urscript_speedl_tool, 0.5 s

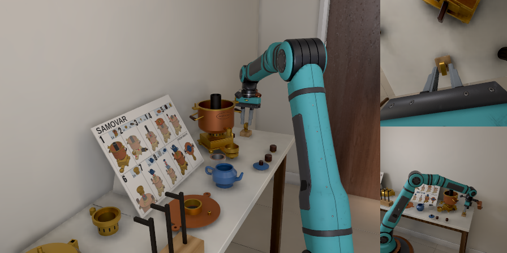R 246 499 1437, -9 99 -15, -87 0 49, 25. Camera 564, -1 33 94, 100 4 0

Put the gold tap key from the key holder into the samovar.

speedl(in_tool([-0.001, -0.001, 0.009, 0.00, 0.00, 0.00]), a=5)
rq_move(255)
